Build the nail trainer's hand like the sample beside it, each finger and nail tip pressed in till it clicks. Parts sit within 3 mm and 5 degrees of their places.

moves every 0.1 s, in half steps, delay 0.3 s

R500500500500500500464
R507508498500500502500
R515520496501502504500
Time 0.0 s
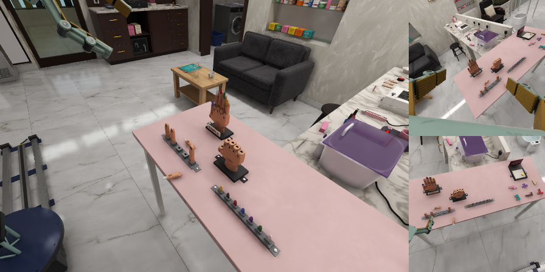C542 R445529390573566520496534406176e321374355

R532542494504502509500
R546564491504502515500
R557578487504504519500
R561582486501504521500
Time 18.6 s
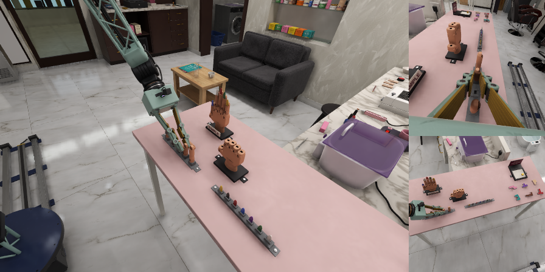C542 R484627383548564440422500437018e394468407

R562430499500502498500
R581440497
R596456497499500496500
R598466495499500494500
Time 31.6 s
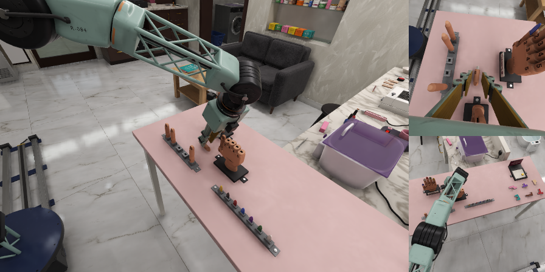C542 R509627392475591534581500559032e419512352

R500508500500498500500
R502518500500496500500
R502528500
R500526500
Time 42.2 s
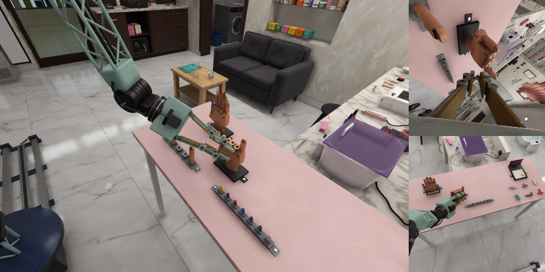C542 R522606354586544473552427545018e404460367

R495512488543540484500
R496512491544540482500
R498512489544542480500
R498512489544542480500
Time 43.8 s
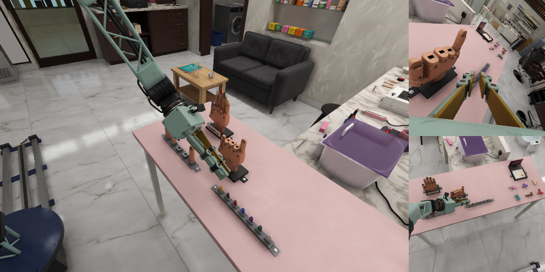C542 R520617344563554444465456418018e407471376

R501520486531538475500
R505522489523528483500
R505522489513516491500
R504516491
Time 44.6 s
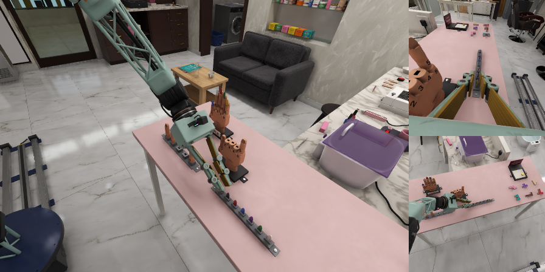C542 R521626338552560439422503437018e410479374

hold
hold
hold
R505500505
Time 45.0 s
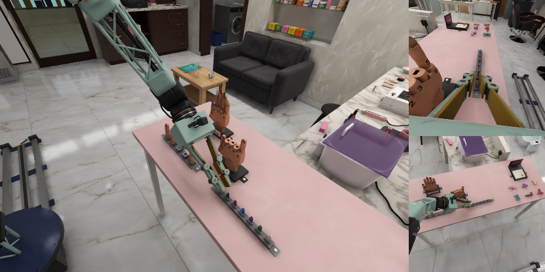C542 R521626338552560439423503437012e410480374

hold
hold
R505484505
R504464507
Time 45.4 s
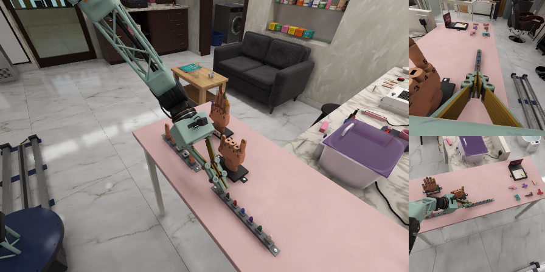C542 R520626338551560439422502437001e410480373

R507430512500500498500
R509410515
R514404520498504501500
R522404530
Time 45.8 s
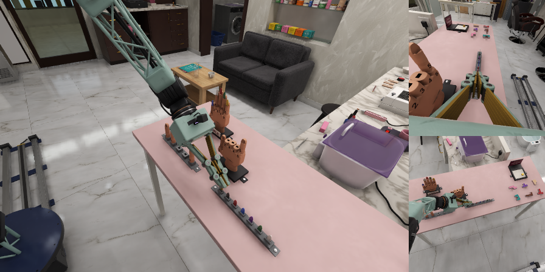C542 R521621339552560439423503437001e409477374

R527408540497502503500
R532412547
R537420552
R538432555499500498500
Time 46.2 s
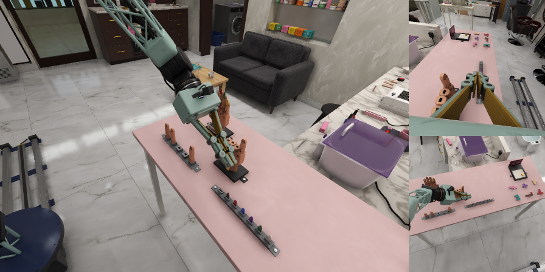C542 R524601344551560438422502438001e404465375

R536452548499498496500
R529474540
R519502523
R510522509
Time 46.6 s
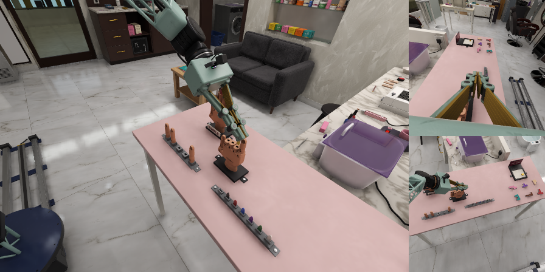C542 R532584355550560438421501438001e401460380

R504526501500498498500
R500514500
R498506500
hold
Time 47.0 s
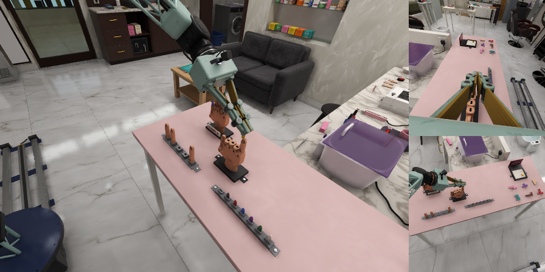C542 R536585360551559438422501438001e402464383

hold
hold
hold
R502504499
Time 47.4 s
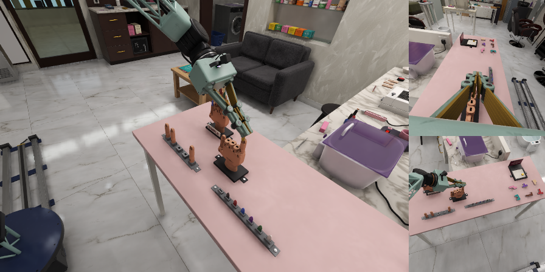C542 R536586360551560438422502437001e402465383

R502508499500500502500
R502510499
R500510500
R500510500
R500512500
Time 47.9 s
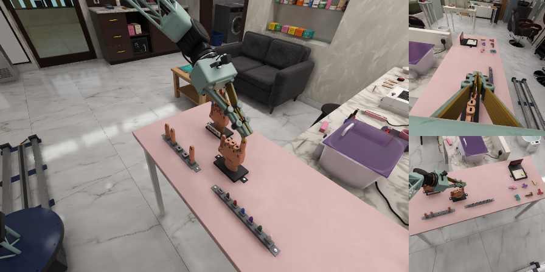C542 R536587360551560438422501437001e403466383

R500514500
R500514502
R500518502
R500520500
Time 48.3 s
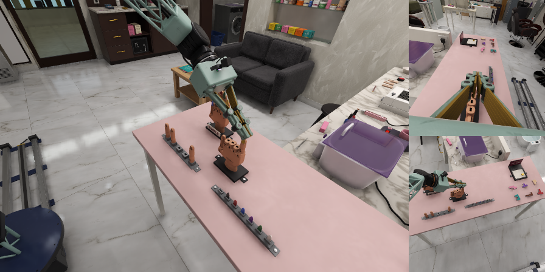C542 R536589359551559438422501437001e403468383

R500502500500500500500
hold
hold
hold
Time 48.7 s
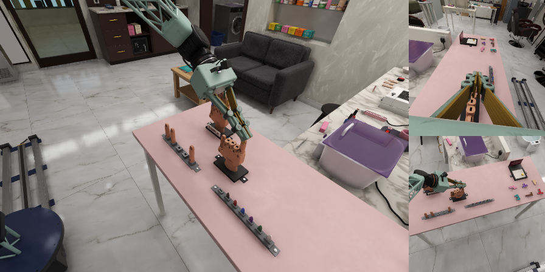C542 R536590359551559438422501437001e404469384

hold
hold
R500500500500500500500
hold
hold
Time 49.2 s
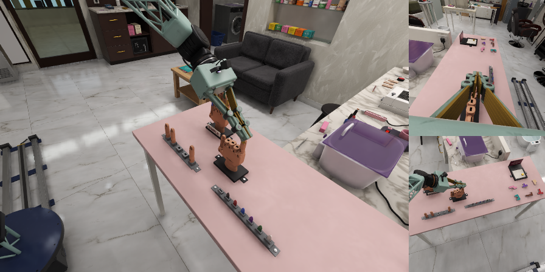C542 R536590359551559438422501437001e404469384

hold
hold
R500500500500500500510
R500500500500500500509
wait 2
R497498503
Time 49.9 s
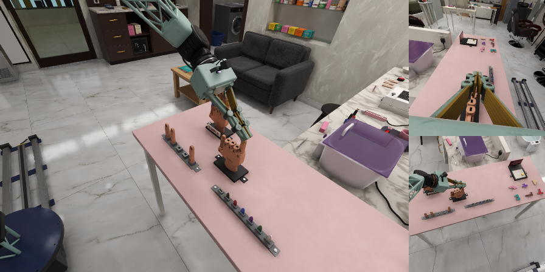C542 R536590359551559438422501437001e403469384

R491490512501498502500
R483486520496488507500
R474486522486474515500
R472494524478460521500
